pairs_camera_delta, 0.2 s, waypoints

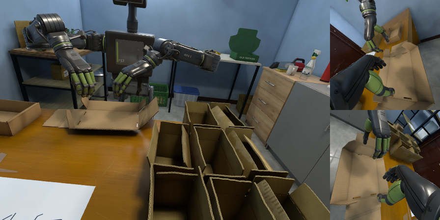R -298 -74 611, -15 87 47, 88 33 -33, 50, tips 15 14 124, 21 79 126, 4 79 125, -12 80 122, -27 82 109. L -148 -71 671, -26 90 36, 81 -1 59, 74, tips 15 -2 124, 21 -91 126, 4 -91 125, -12 -92 122, -27 -93 108. Base. Camera 384, 11 -88 -46

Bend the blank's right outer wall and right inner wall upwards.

R: position x=-42 y=-7 z=-27 rotation rx=+0.7 ry=+3.6 rz=+3.1 grip=+1 thumb thumb_x=+0 thumb_y=+0 thumb_z=+0 index index_x=+0 index_y=+0 index_z=+0 middle middle_x=+0 middle_y=+1 middle_z=+0 ring ring_x=+0 ring_y=+0 ring_z=+0 little little_x=+0 little_y=+0 little_z=+0 | L: position x=-18 y=+26 z=+1 rotation rx=+0.9 ry=+1.7 rz=-0.9 thumb thumb_x=+0 thumb_y=-1 thumb_z=-1 index index_x=+0 index_y=+0 index_z=-1 middle middle_x=+0 middle_y=+1 middle_z=+0 ring ring_x=+0 ring_y=+0 ring_z=+0 little little_x=+0 little_y=+0 little_z=+0 | base forward=+0 left=+0 turn_left=+0.0
